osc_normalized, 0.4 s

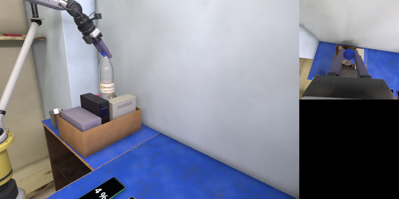R 402 310 406, 41 47 -78, 75 -66 0, 31. Camera 566 -595 518, 5 94 -35, 100 -4 4

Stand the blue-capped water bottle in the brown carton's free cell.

[-0.015, -0.018, -0.050, -0.005, -0.003, -0.004, 0.99]
